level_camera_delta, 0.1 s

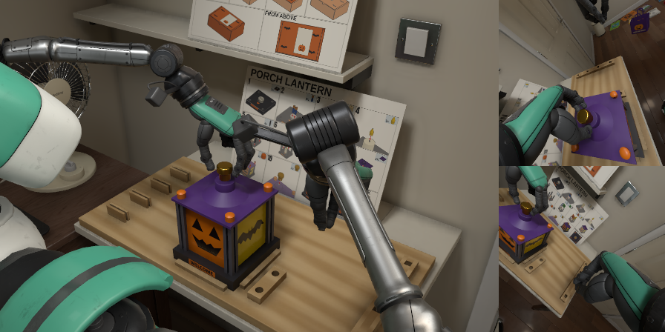R 107 441 580, -1 100 0, 42 0 91, 0, tips 15 40 123, 23 48 125, 6 49 124, -10 42 61, -21 40 54. L -50 488 808, -1 100 0, -97 -1 23, 35, tips 15 -22 124, 24 -72 126, 6 -71 125, -10 -40 65, -21 -39 59. Base. Camera 1556, 0 52 86, 100 0 0

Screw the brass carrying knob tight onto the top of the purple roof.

R501500500t500502499i500501500m500500500r500500499l500500499 L501499499500453499500t499501500i500500500m500500500r500500501l500500500 B500500500
